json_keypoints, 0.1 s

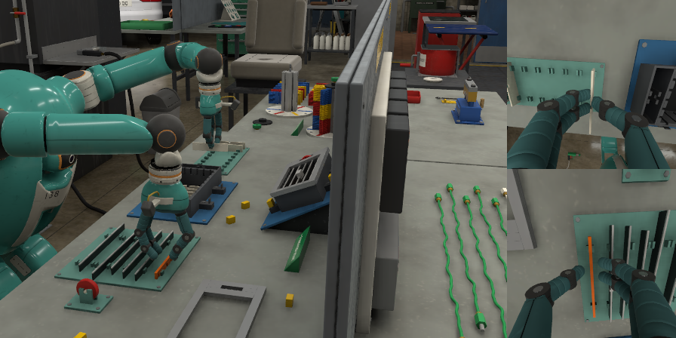R 580 -363 42, -5 -1 -100, -100 1 5, 19, tips 0 -19 145, 12 17 147, -12 17 147. L 499 219 89, -1 7 -100, 0 -100 -7, 0, tips 0 7 144, 12 -7 146, -12 -6 146. Base. Camera 972 -1312 554, -21 92 -32, 97 22 0
{"right": {"points": [586.2, -362.4, 161.9, 599.4, -363.3, 41.0, 560.4, -362.9, 43.1], "thumb": [0.0, -18.7, 145.5], "index": [11.5, 17.5, 146.5], "middle": [-11.5, 17.5, 146.5]}, "left": {"points": [500.2, 210.3, 208.2, 499.4, 209.1, 87.8, 499.5, 229.0, 89.3], "thumb": [0.0, 7.2, 144.0], "index": [11.5, -6.9, 145.6], "middle": [-11.5, -6.5, 146.2]}, "base": [0.0, 0.0, 0.000]}

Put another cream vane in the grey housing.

{"right": {"points": [586.4, -362.3, 162.1, 599.8, -363.0, 41.3, 560.5, -362.7, 43.3], "thumb": [0.0, -19.1, 145.5], "index": [11.5, 17.6, 147.0], "middle": [-11.5, 17.6, 147.0]}, "left": {"points": [500.8, 150.8, 208.1, 500.8, 149.3, 87.6, 500.9, 169.8, 89.1], "thumb": [0.0, -14.9, 130.7], "index": [11.5, 10.8, 136.4], "middle": [-11.5, 13.1, 135.9]}, "base": [-0.1, 0.0, 0.000]}
